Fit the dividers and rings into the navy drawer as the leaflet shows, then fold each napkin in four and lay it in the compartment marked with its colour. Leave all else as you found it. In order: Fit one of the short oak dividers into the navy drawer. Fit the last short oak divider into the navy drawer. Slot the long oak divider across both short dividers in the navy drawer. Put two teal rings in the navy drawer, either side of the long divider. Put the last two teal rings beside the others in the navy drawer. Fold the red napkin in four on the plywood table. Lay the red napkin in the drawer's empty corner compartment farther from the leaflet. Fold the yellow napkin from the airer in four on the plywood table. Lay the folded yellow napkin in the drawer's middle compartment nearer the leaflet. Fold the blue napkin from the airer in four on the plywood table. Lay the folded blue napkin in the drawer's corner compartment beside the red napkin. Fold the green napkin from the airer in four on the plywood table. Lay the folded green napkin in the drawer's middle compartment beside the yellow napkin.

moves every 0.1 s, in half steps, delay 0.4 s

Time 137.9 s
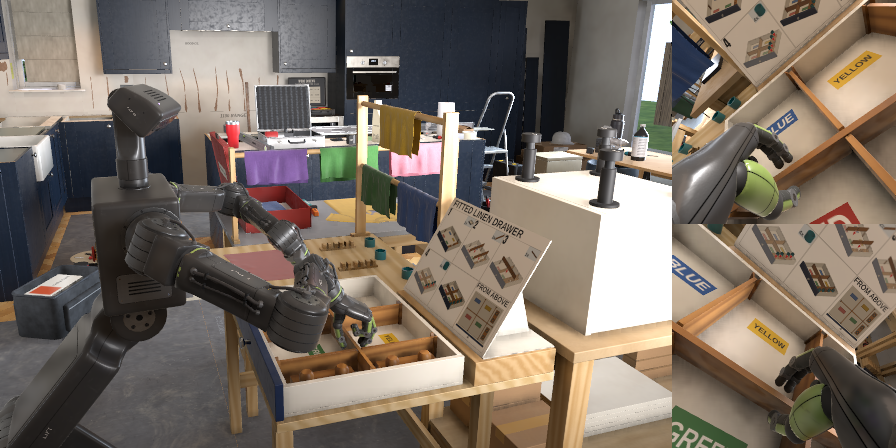C516 R511663567500600500595500532030t515524624i524570626m506569626r490540566l479539559e485609482 L492662625500600500405500469030t515476624i523431626m506431625r490460565l479461559e423604679

R500454502 L498454502
R503448506500500498500 L499448506
R506454515501500496500 L501454522501502496500
R514470530503498493500 L504472542501502492500
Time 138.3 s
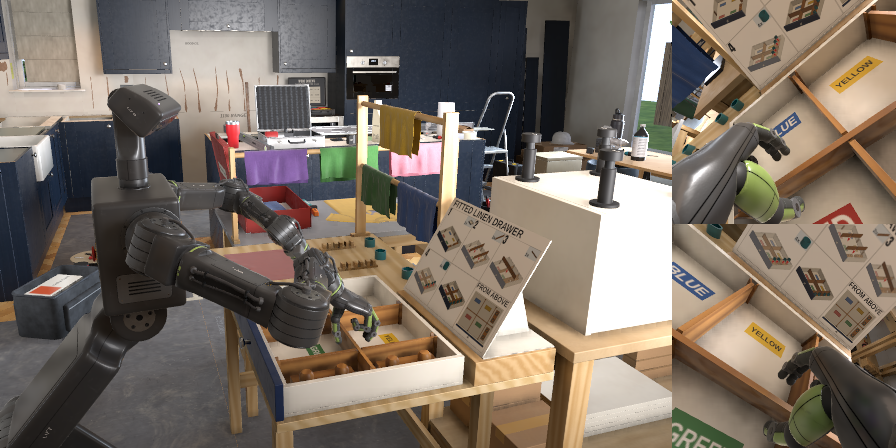C516 R511657567500600500595500532057t515511624i524583626m506583626r490540566l479539559e485606482 L492656625500600500405500469057t515489624i523417626m506417625r490460566l479461559e423600680

R522484543503496492500 L506486558503504490500
R525490549505494489500 L508494568503506490500
R525492547504496487500e515498536 L508496568503506490500e450492529
R524494543504496487500 L507496564502504488500e455492525
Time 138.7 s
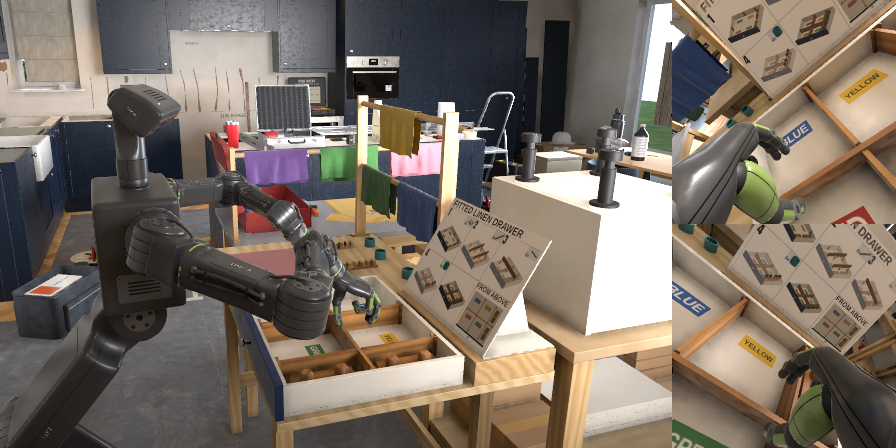C516 R513648570503600501595497532058t515510624i524583626m506583626r490540566l479539559e487603485 L493647630503600501405503470057t515490624i523417626m506417625r490460566l479461559e419596683

R520496538503496490500 L506496556503504490500
R517498532503496492500 L503500546503502492500
R514498526503498493500 L503500536503502493500
R511498519503498495500 L502500528501502494500
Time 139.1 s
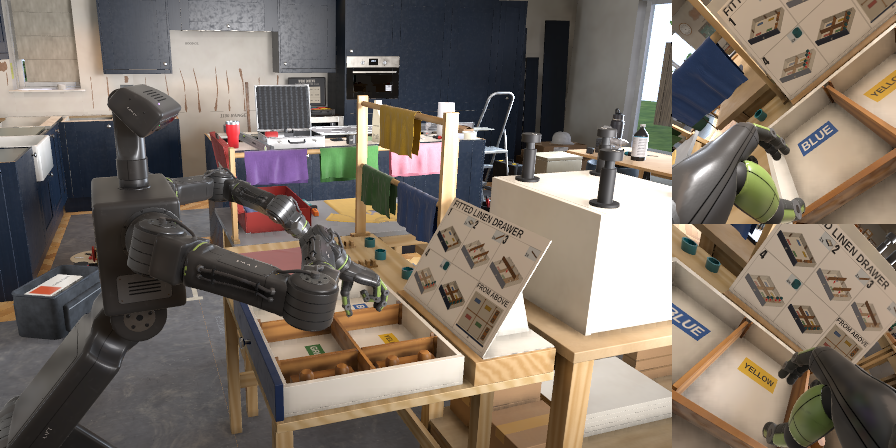C516 R519645581511599504593489535058t515510624i524583626m506583626r490540566l479539559e490603493 L495645644511599503404511474057t515490624i523417626m506417625r490460566l479461559e409595689

R506498513501498496500 L501498520501502496500
hold
hold
hold
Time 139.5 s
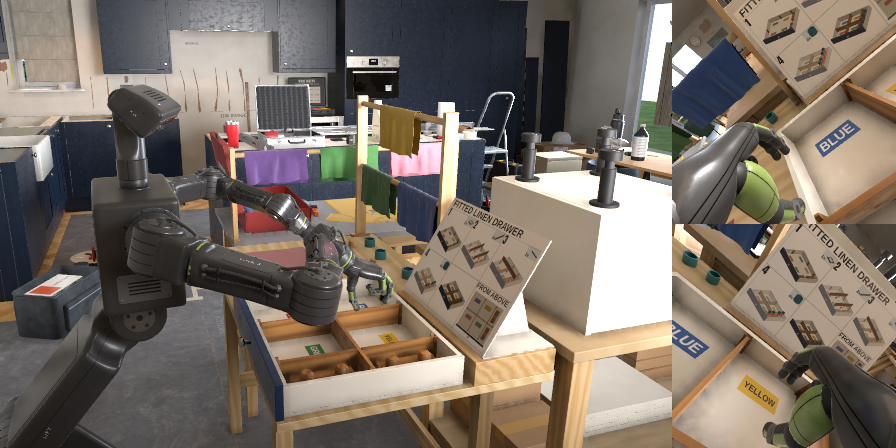C516 R523645587515599506591484537058t515510624i524583626m506583626r490540566l479539559e492604497 L496645652516599504404517476057t515490624i523417626m506417625r490460566l479461559e403595692

hold
hold
L499502496
hold
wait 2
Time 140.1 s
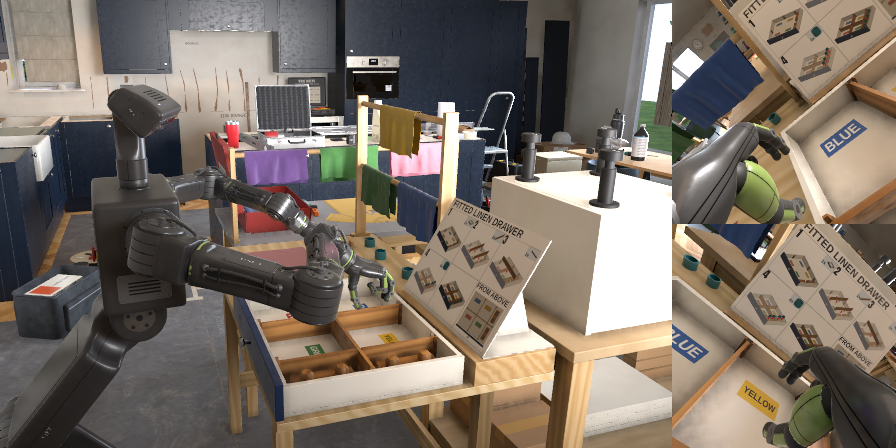C516 R523645588516598506591483537058t515510624i524583626m506583626r490540566l479539559e492604498 L496645654517598504404517476057t515490624i523417626m506417625r490460566l479461559e402595692

B501502500
B505508500
B512517500
B518526500
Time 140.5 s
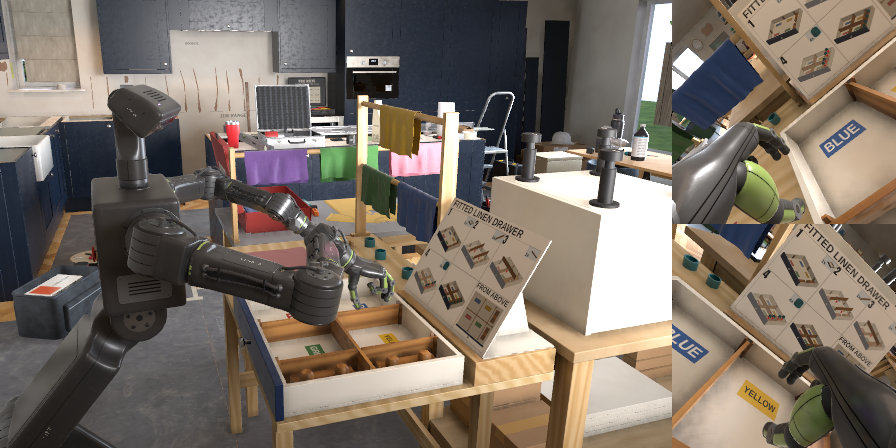C516 R523645588516599506591483537058t515510624i524583626m506583626r490540566l479539559e492604498 L496645653517598504404517476057t515490624i523417626m506417625r490460566l479461559e403595692

L501504506 B523534500
B528540500
B532546500
B535551499
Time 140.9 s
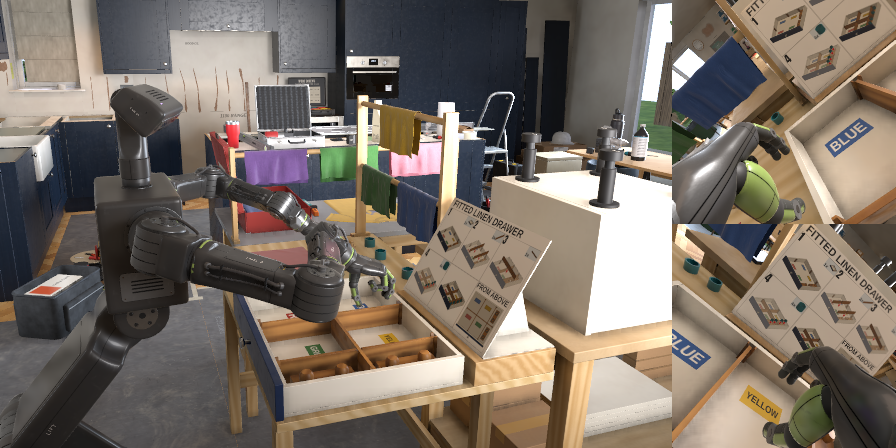C516 R525644595516598507591483537058t515510624i524583626m506583626r490540566l479539559e493604506 L498645660517598505404517476057t515490624i523417626m506417625r490460566l479461559e404595699

B538554499
B539556500
B539556500
B537556500
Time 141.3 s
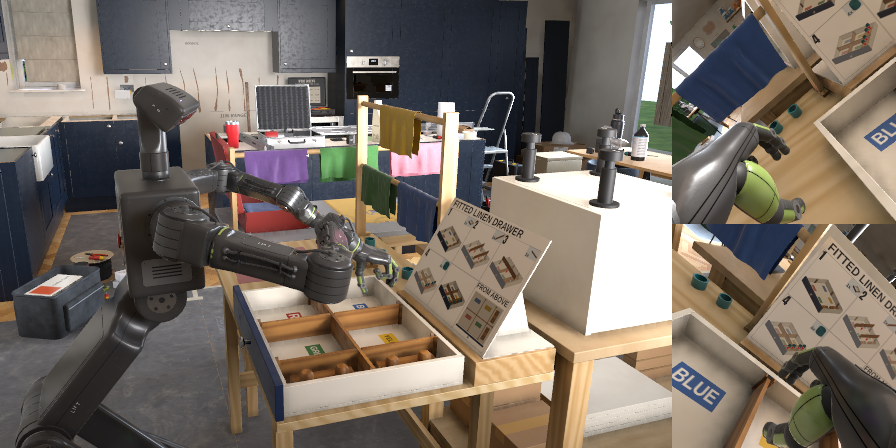C516 R530645618516598507591483537058t515510624i524583626m506583626r490540566l479539559e498604528 L503645683517598505404517476057t515490624i523417626m506417625r490460566l479461559e410595722

B536553500
B533548500
B529543500
B525537500
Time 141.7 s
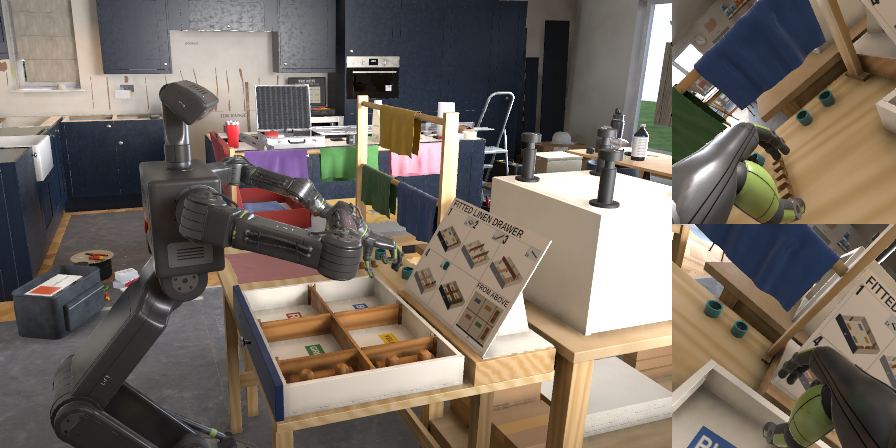C516 R537645650516599506591483537058t515510624i524583626m506583626r490540566l479539559e504604557 L510645716517599504404517476057t515490624i523417626m506417625r490460566l479461559e416595751

B521529500
B516520499
B509511499
hold
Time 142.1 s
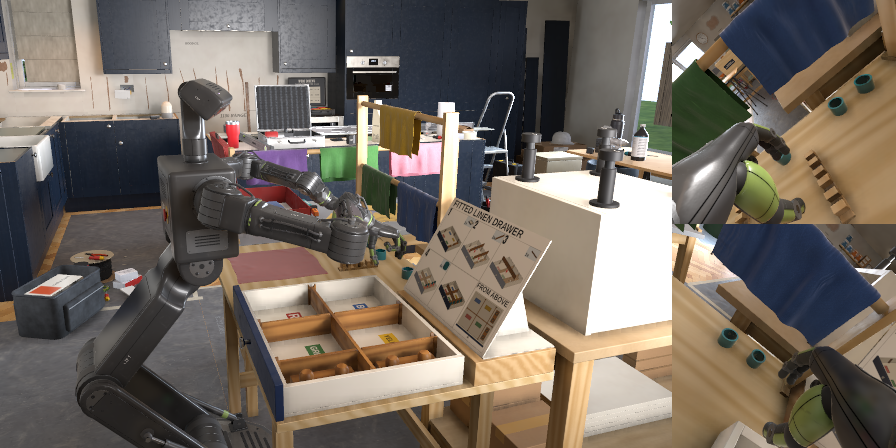C516 R540644671516598506591483537058t515510624i524583626m506583626r490540566l479539559e509604579 L514645736517598504404518476057t515490624i523417626m506417625r490460566l479461559e420595773

hold
hold
hold
hold
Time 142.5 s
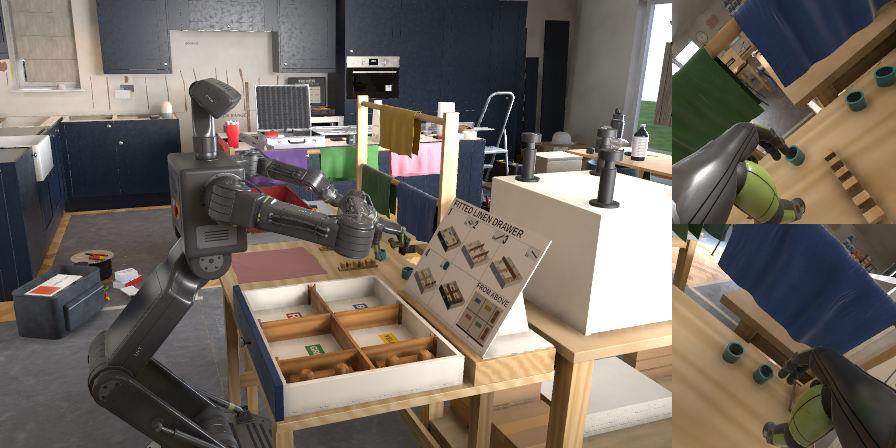C516 R543645676516599506591483537058t515510624i524583626m506583626r490540566l479539559e511604586 L517645742517599504404517477057t515490624i523417626m506417625r490460566l479461559e423595780

hold
hold
R507510505 L507510507
R516518510 L516518512
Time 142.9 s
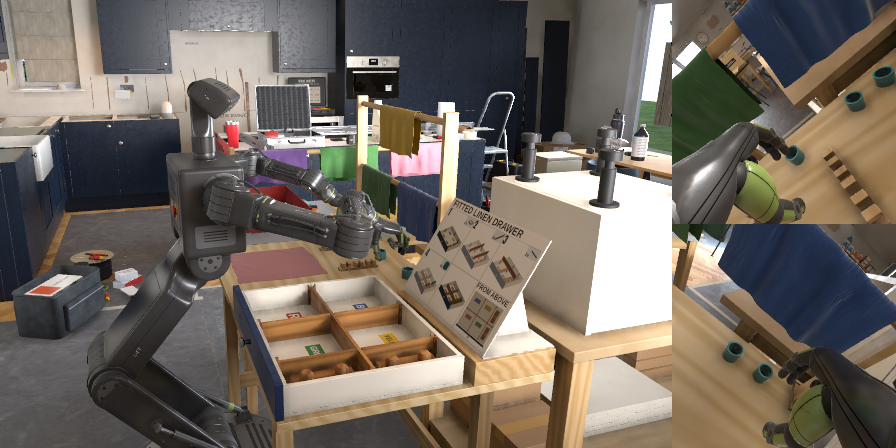C516 R542644675516598506591483537058t515510624i524583626m506583626r490540566l479539559e511604586 L516645741517598505404517476057t515490624i523417626m506417625r490460566l479461559e423595780

R524526513500500498500 L522526515500500498500
R528530514 L527530518
R533534518502500498500 L531536520500500498500
R535536517502500498500 L535536521501500496500
R537536517502500498500 L536536523
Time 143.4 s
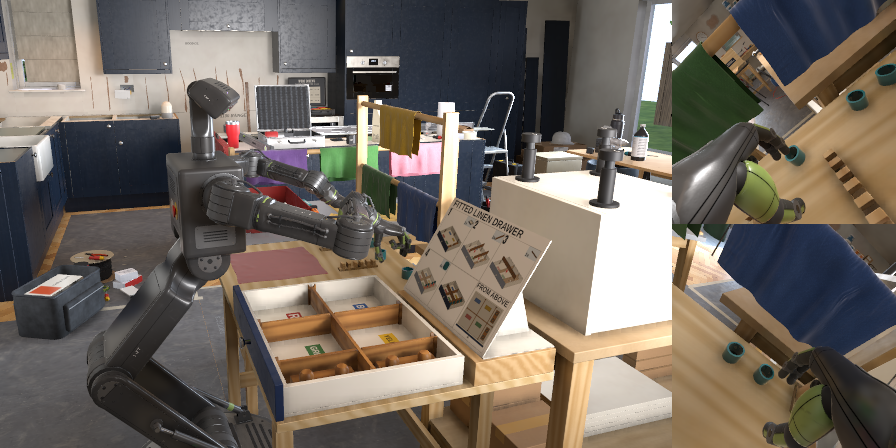C516 R546648677517598506591482537058t515510624i524583626m506583626r490540566l479539559e511605587 L520648743517598505404518477057t515490624i523417626m506417625r490460566l479461559e424597779

R535536517 L536536523
R537534519500500498500 L536534523
R539532519e502504526 L537532519e526506486
R539528517500500500500 L539526519500498500500
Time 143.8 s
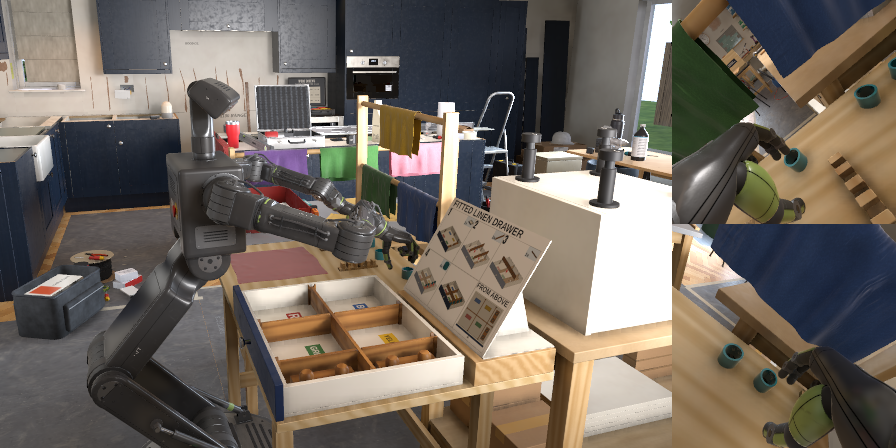C516 R553654680518598507591481537058t515510624i524583626m506583626r490540566l479539559e511609591 L526655747519598505405520477057t515490624i523417626m506417625r490460566l479461559e427600777

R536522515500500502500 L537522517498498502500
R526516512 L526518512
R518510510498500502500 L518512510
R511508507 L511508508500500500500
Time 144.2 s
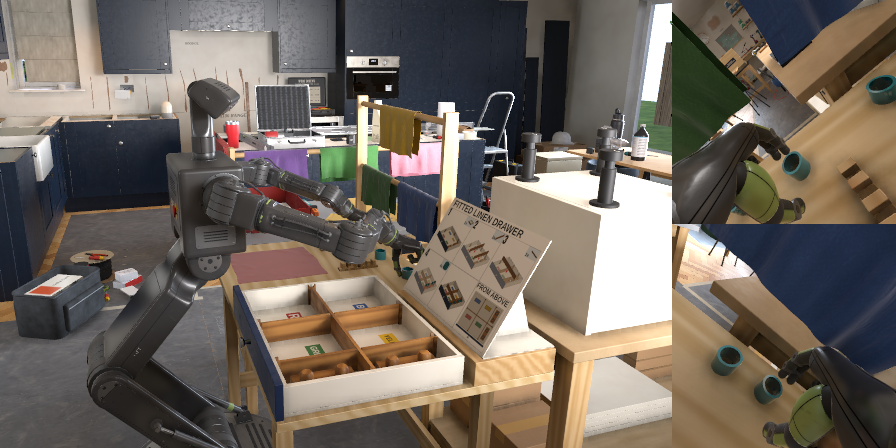C516 R561661683518598507591481537058t515510624i524583626m506583626r490540566l479539559e511610597 L534661751519598505405519476057t515490624i523417626m506417625r490460566l479461559e433602774

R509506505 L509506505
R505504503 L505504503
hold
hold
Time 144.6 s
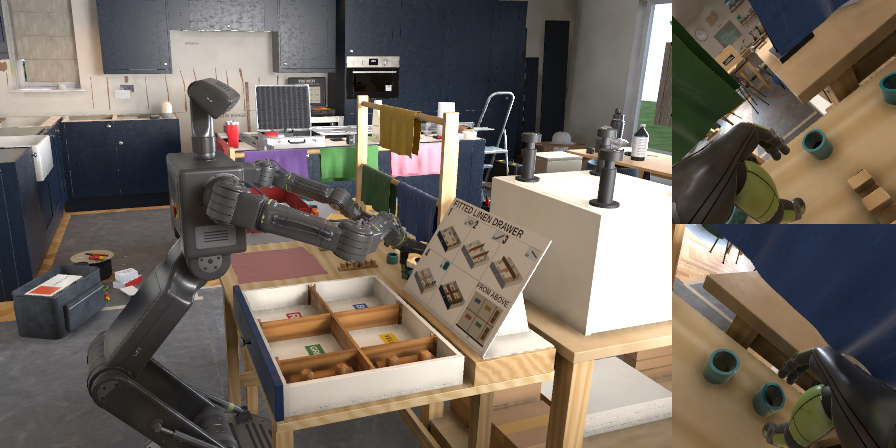C516 R566664685516599506591483537058t515510624i524583626m506583626r490540566l479539559e511611601 L539664753517598504405518476057t515490624i523417626m506417625r490460566l479461559e437603771

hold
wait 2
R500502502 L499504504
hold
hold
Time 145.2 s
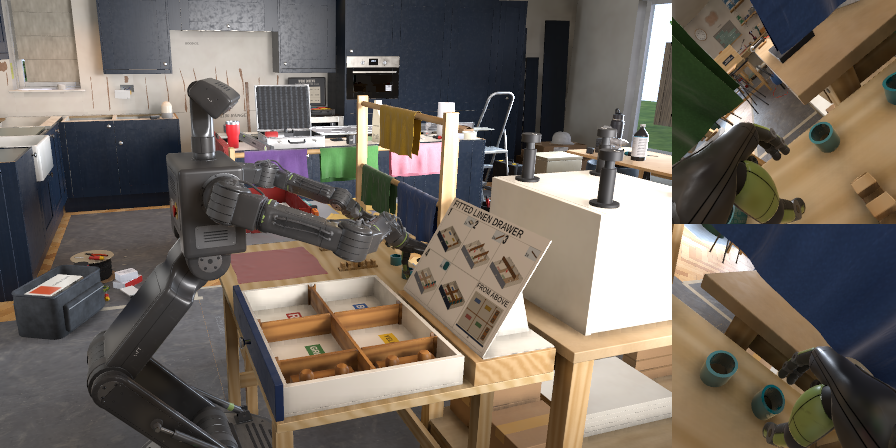C516 R567664686516598507591483537058t515510624i524583626m506583626r490540566l479539559e511611601 L540664753517598504405518476057t515490624i523417626m506417625r490460566l479461559e437604771

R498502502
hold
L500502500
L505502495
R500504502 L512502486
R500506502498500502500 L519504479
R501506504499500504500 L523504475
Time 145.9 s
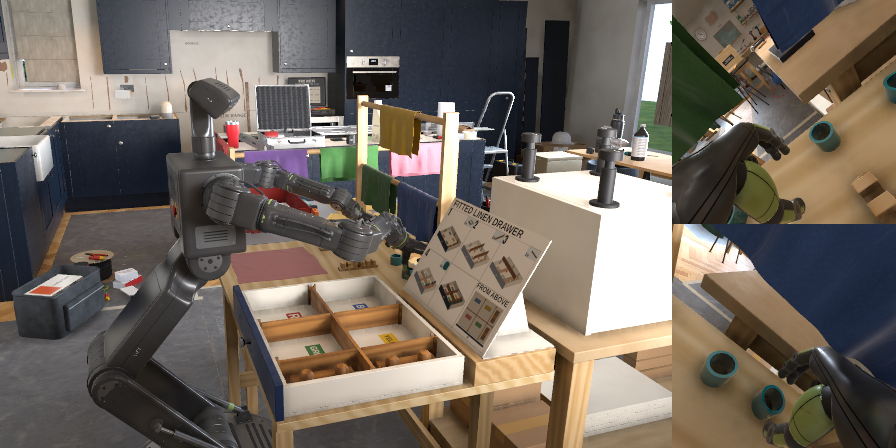C516 R567664686516598507591483537058t515510624i524583626m506583626r490540566l479539559e511611602 L540664753517598504405518476057t515490624i523417626m506417625r490460566l479461559e437604771

R503504504 L525504474
R502504502498500502500 L525504474
R500506502498500502500 L524504472
R500506502498500502500 L522502473e525496478
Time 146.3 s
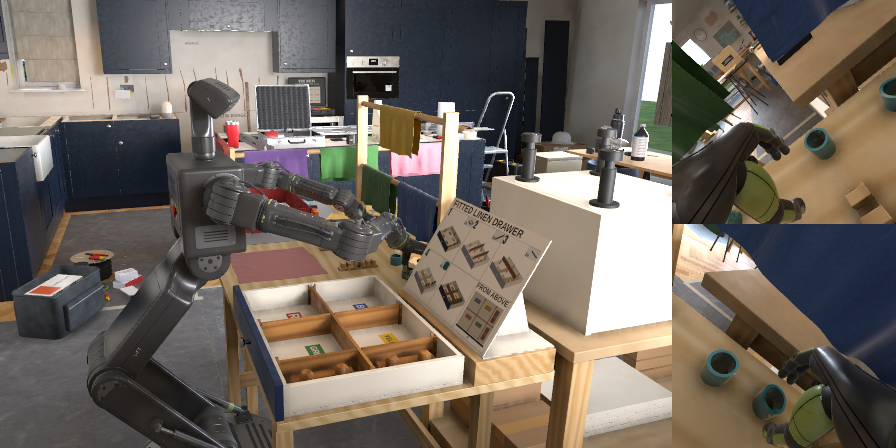C516 R567665686514599506591484537058t515510624i524583626m506583626r490540566l479539559e511611602 L543664749517598504405518476057t515490624i523417626m506417625r490460566l479461559e441605768

R500506502498500502500 L523502475
R501504504499500504500 L523504477500500502500
R503508504499500506500 L518510485499500506500
R503510504497500508500 L513512494497500510500
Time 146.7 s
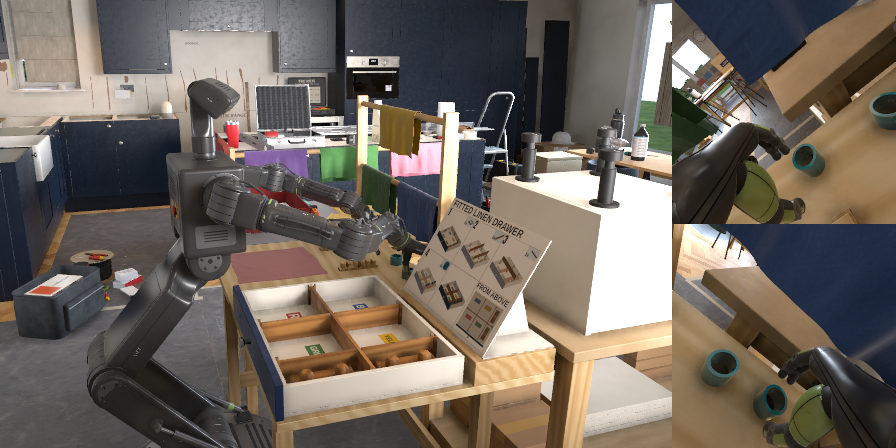C516 R567666686513599505592486538058t515510624i524583626m506583626r490540566l479539559e511611603 L549665743517598504405517476057t515490624i523417626m506417625r490460566l479461559e447605763

R503512504495500511500 L508516503496500515500
R503512504495500511500 L507516503496500517500
R503514504495500511500 L507516503496500515500
R502510502497500508500 L507512503498500512500
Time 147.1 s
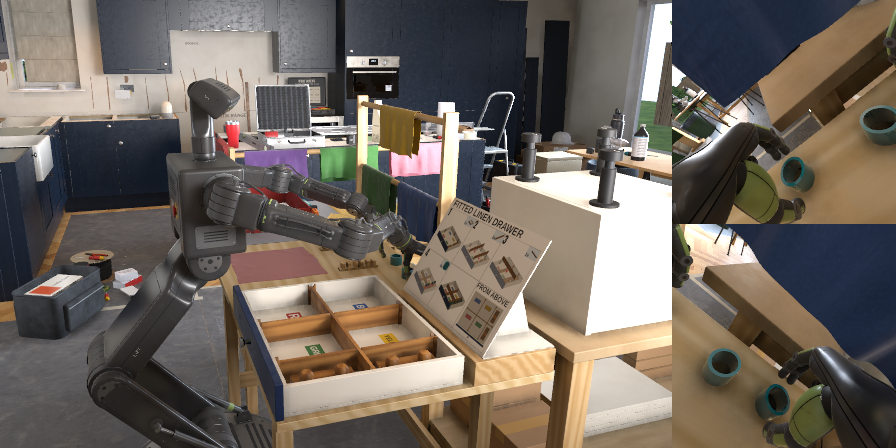C516 R568667687508600504592491538058t515510624i524583626m506583626r490540566l479539559e511611605 L553666740512599503404513476057t515490624i523417626m506417625r490460566l479461559e452605757

R500506502499500504500
L498504502498500502500
L498502502
hold
